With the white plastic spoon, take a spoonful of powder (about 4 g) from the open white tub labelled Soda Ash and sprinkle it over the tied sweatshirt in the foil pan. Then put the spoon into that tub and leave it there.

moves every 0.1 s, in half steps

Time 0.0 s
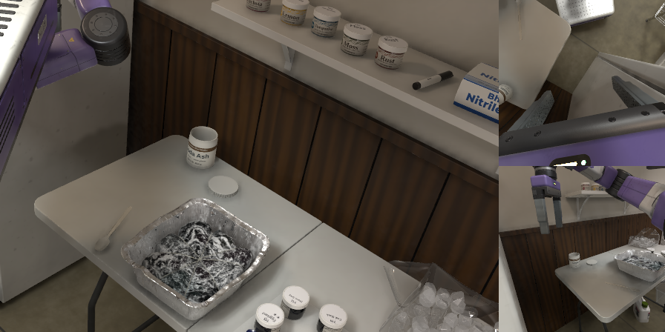C535 R384688627500600500401500490110e441651573

R498498499500500500460
R522506486496502499460e507484473
R562520468487508498460e519484445
R590530453480512498460e525494434
R598536449476514500460e523498433
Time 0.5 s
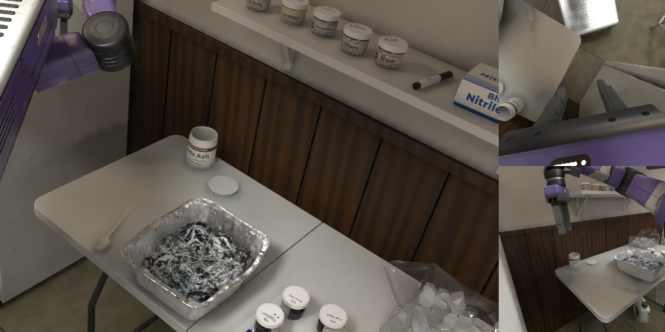C535 R398694620500599488400500496047e444649563

R600540449474514499500e520496438
R600546449474512499500e514494446
R595552450473512500500e509494457
R592554450472514502500e506502470
R588560452470514501500e504502483
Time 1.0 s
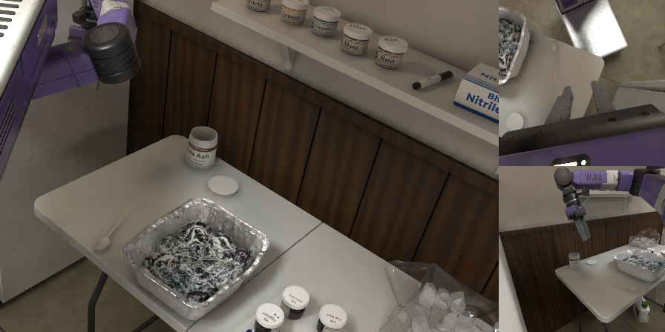C535 R425708606495593463400499509036e448649549

R584568454470512501500e501502498
R577574457469510502500e502514514
R571580459469510502500e502522528
R563586464469510502500e499526543
R558590467469510505500e498540550
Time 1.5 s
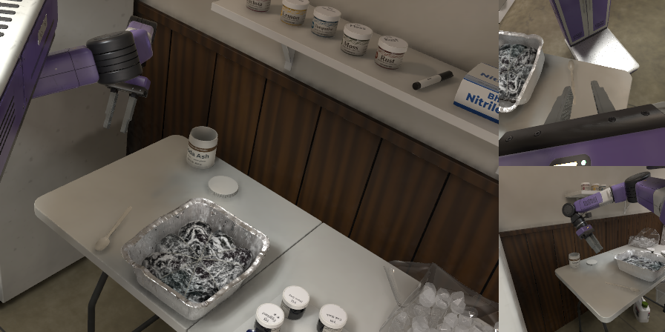C535 R445731595486577438402499520036e449654554

R550596472469508505500e496554561
R542602476472508505500e496574564
R533604482472506505500
R526608484475506504500
R515604489478504504500
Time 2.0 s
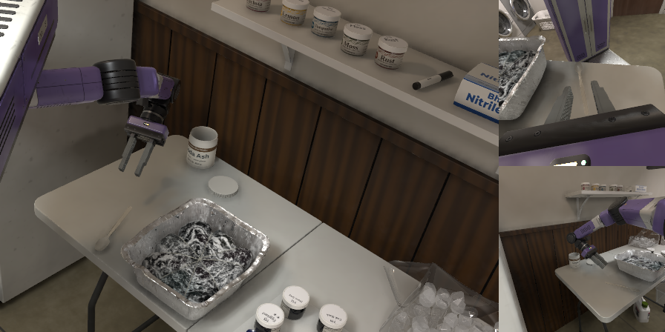C535 R456760589476557421404500529036e447678570

R506594492482504504500e470596560
R500566497489502502500e471560548
R499526502
R499504502
hold
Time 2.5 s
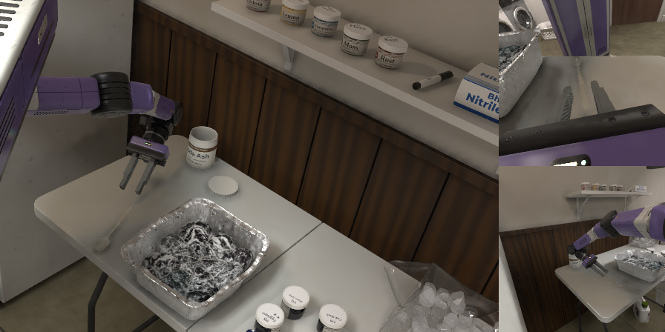C535 R456771588474550417405500530036e442692579

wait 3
R496496499
hold
R498496499
hold
hold
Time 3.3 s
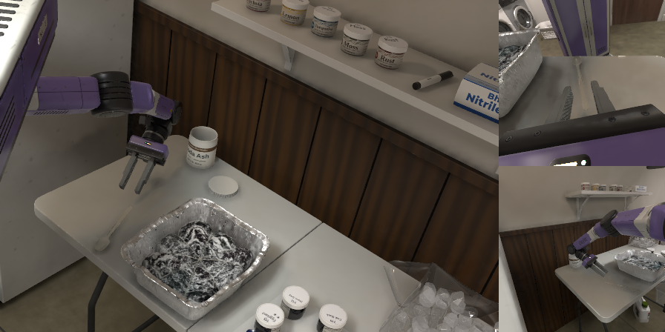C535 R456771588474550418405500530036e443692579

R495510477499498502492
R491524457499496502500
R490534451500496500500
R493538458501496498500
R496534470e505508486
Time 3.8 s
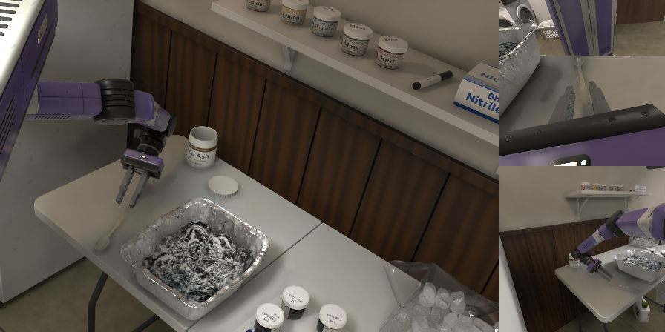C535 R455778579477550417404500527028e446693572

R496528485500498500500
R498522496
R498516499
R498508499
hold
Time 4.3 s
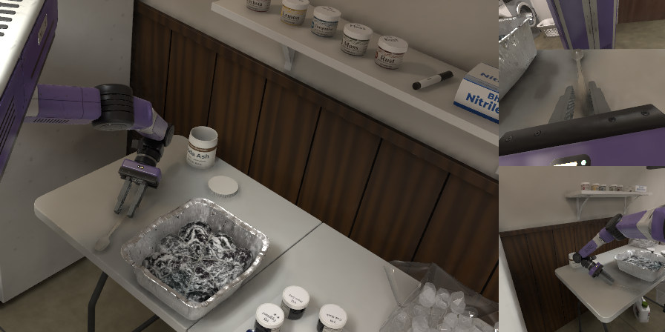C535 R454784577477550416403500526028e445697572

hold
hold
R500500500
R500502500
hold
R498500499
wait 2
R498500499500500500472
hold
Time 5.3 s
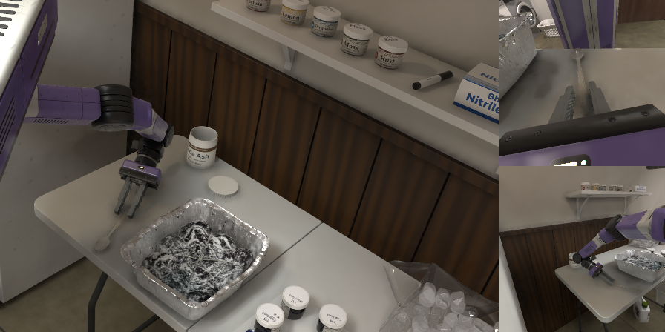C535 R454785577477550416403500526028e445697573

hold
hold
hold
hold
hold
hold
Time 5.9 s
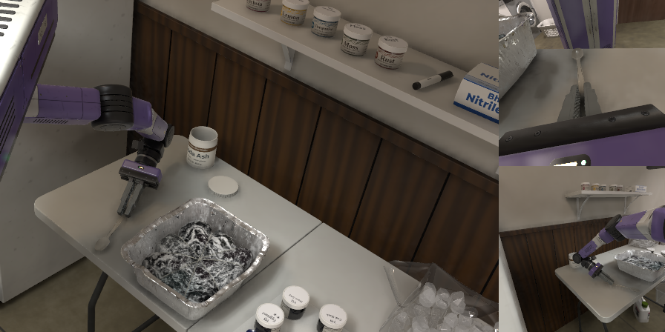C535 R454785577477550416403500526011e445697573

R497480500501498498500
R497444505503496500500
R496408519506486499500e512416494
R493392534507472500500
R490394549510460500500
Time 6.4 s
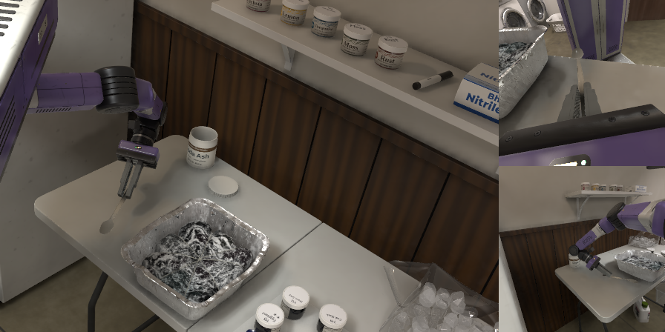C535 R454768582488553416401500514011e447681571

R492410560513454499500e483410520
R492426566514450500500e477420525
R495438565515450503500e478430517
R498448565517448504500e481440509
R500454562515448506500e484446501
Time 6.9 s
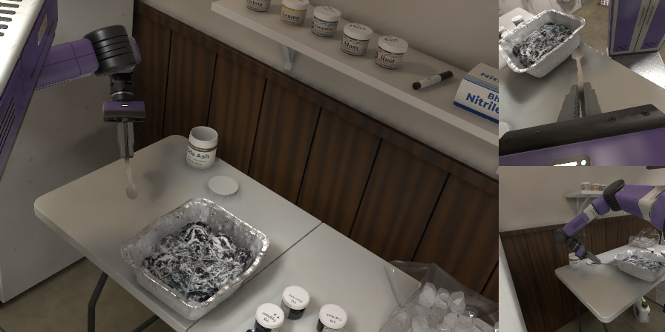C535 R452749599525565428406500467011e442659576

R503458561514450508500e486450495
R506462561516450509500e490452486
R508464557516448512500e505472472
R512466555515448513500e517490458
R516468553512450514500e526510453
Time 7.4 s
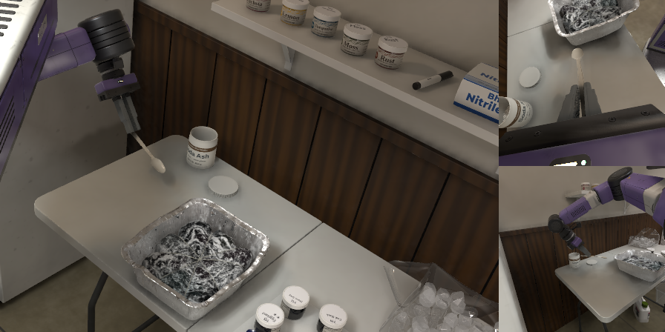C535 R455739616547577457433500426011e442650570

R519468553511450515500
R523470553510450517500
R528472554509448519500
R531476554508448520500e522522455
R535478554506450519500e523534460
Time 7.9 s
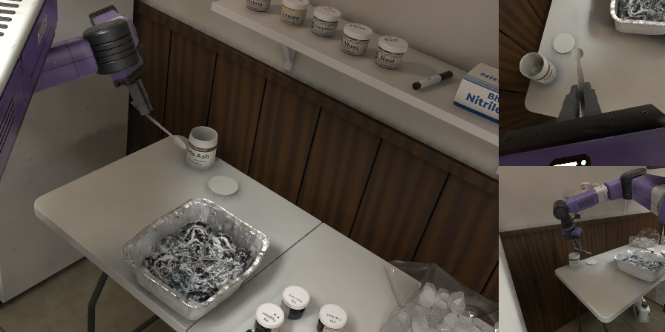C535 R462731631546588488476499403011e447652558

R542480555505450521500e516526474
R550482558502450521500
R556486559499452522500
R556492559499456519500
R545494544500468514500
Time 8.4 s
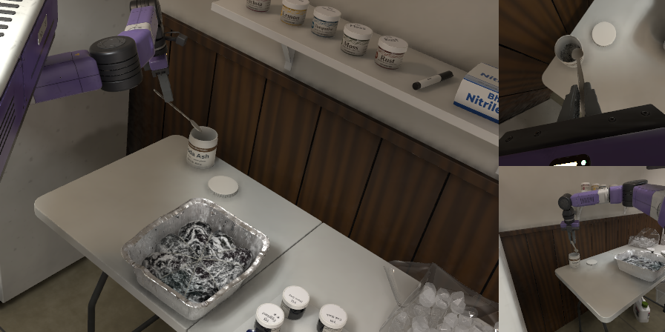C535 R476728647528596505520500402011e449660559

R521496519501484506500
hold
hold
hold
R498498499
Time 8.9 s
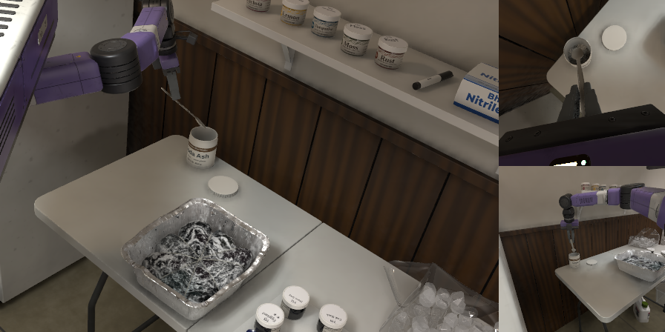C535 R479727650525597508527501404011e449662560

R506510502497500508500
R517530507493500520500
R525548510491500526500
R526556509493500524500
R523556506494500518500
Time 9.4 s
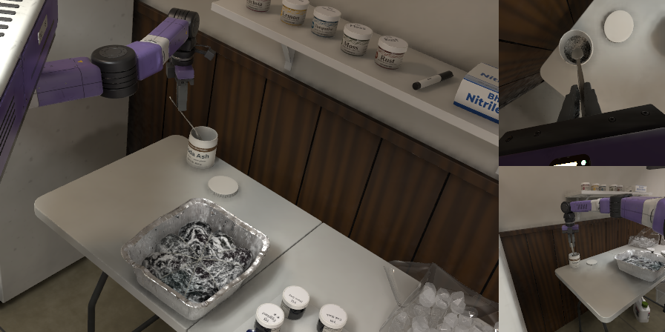C535 R484739652506600502527500404011e446671571

R518548506496500512500
R517536504497500508500
R515526503
R515522503500500500500
R515522503
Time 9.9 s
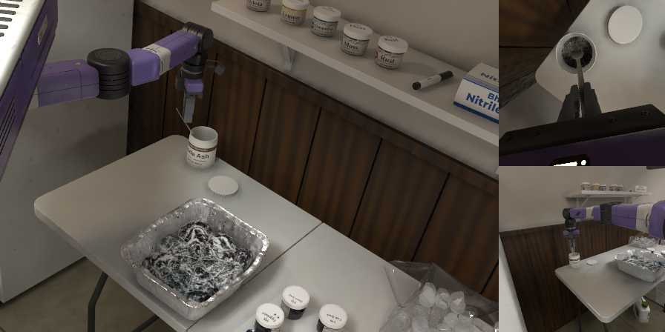C535 R489749653500600500528500404011e441679582

R512522504501500496500
R510522503503500492500
R507514500504500488500
R498502499506500482500
R492492497507500476500e536472432
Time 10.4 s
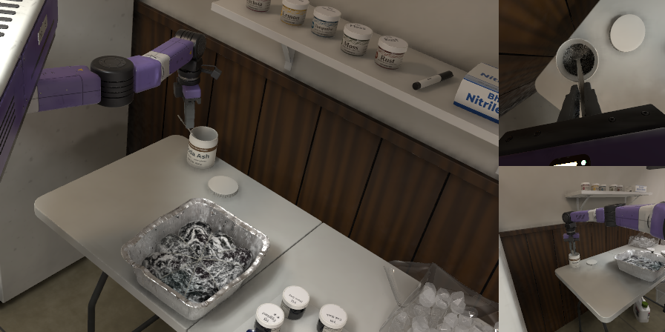C535 R491753654512599503527499404011e444681577

R488488496507500476500e527462441
R488490496506500485500e516480460
R492494497e507496480
R497496498501500498500
hold
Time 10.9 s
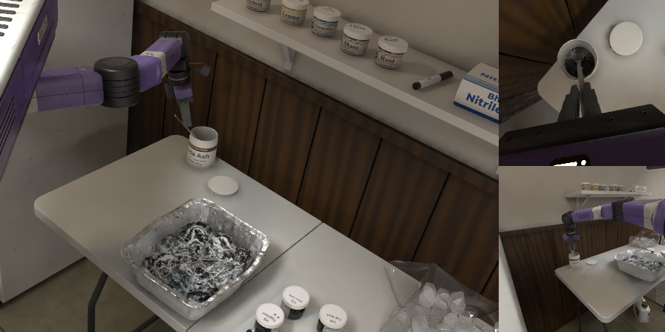C535 R489752653522597506527500404011e448676568

hold
hold
hold
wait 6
R491492496504500483500
R480488491509500467500
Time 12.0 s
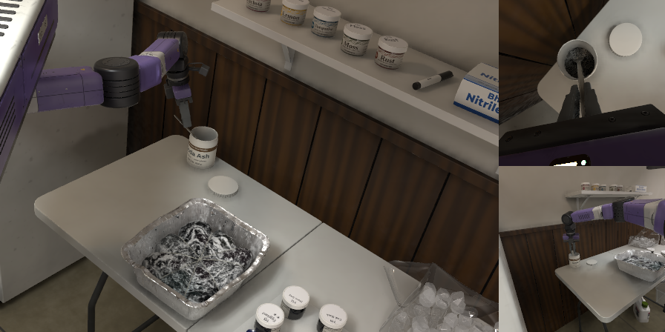C535 R488752653527596507527500404011e449675566

R472488488512500459500
R466492488513500458500
R464498489511500456500e500474490
R465502490511500456500
R465506490513500458500
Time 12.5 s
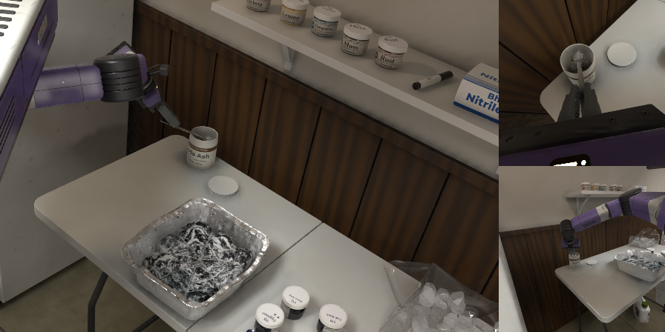C535 R480751650562576517528499404011e451669560

R470510491513500458500
R473514493514500456500
R475514494514500456500
R475508494512502459500
R476502493510502465500
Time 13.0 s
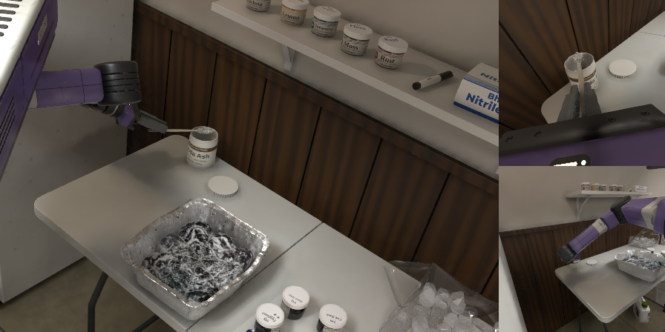C535 R473755648587543525527500404011e448678569

R485500494505500479500
hold
hold
hold
hold
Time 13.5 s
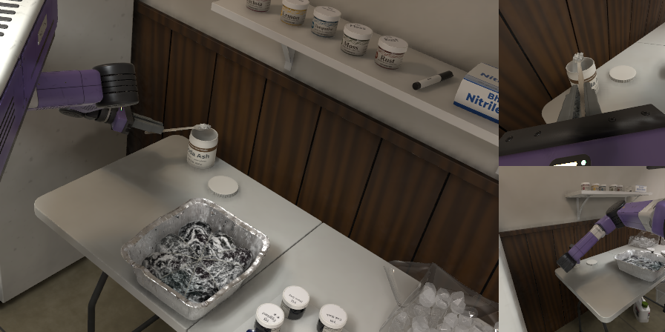C535 R471755648590535526527500404011e447681572

R498496499
hold
hold
R496494482500510500500
R492490463499520502500
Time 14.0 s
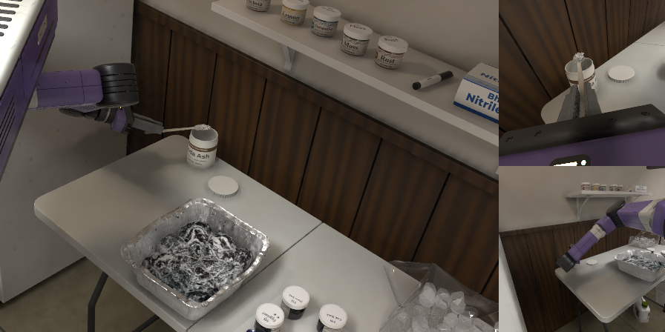C535 R470755646591535523525500403011e447681572

R489488446499526504500
R491488433499530504500
R493490424500532503500e505506489
R495490420500530503500e506492492
R498490420499530504500
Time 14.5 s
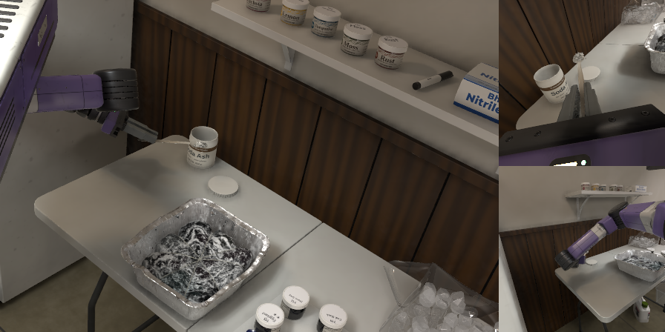C535 R468753628592539499499500400011e448682569

R501490420499530504500
R502494418499528504500
R502492418501526506500
R503490416503528507500e503444485
R503490416501528508500e507456473
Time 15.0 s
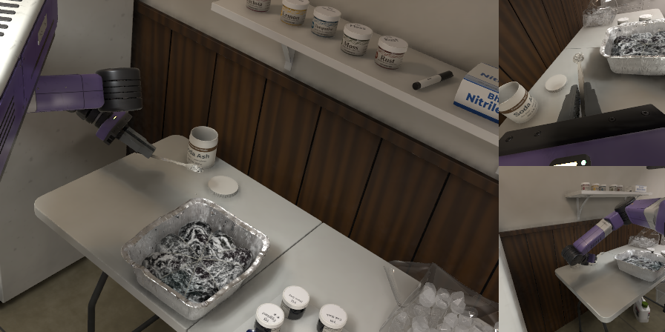C535 R469751606587544476473500404011e450676562

R505490417503528510500e514478449
R507490414505528511500e517488431
R508486413507526515500e515482420
R508482413509526519500
R509480411514526522500
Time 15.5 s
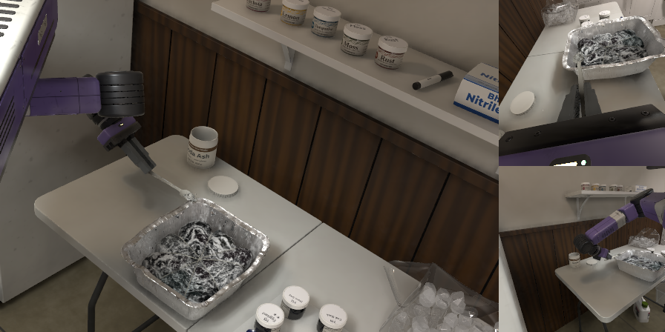C535 R471748582572556458449500414011e454670542

R509478411516524526500
R507472417521518529500
R504468425524514532500
R501468432526510533500
R498468440525504530500
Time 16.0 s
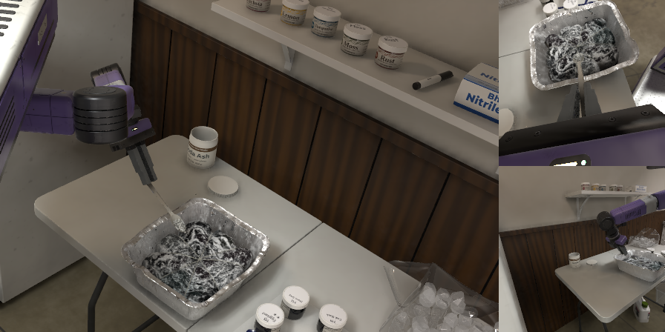C535 R473741560545581463436500423011e450662504

R500470438521500525500
R502474435516500519500e449490400
R511482437512502514500e452492419
R523486443507500510500
R539488452505500506500
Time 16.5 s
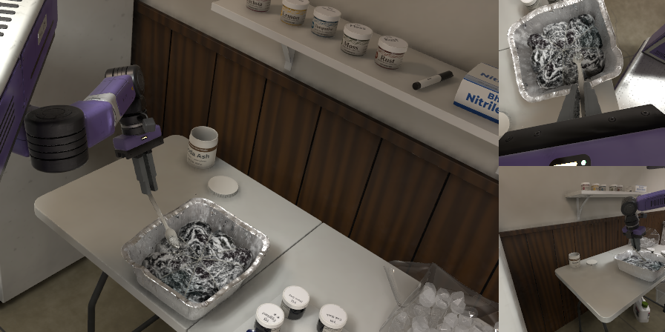C535 R475735544529592476436500423011e436660478

R549490462505500506500
R555490478505500506500
R560490496505500506500
R557490513505500506500
R550490526505500506500e524502535
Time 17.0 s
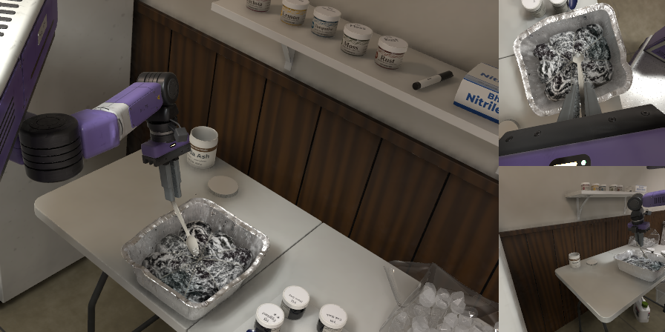C535 R491733540522596481436500424011e436663477

R539488535507500507500
R527484539510500510500
R512482538514500515500
R498478540514498515500
R480474552509490509500
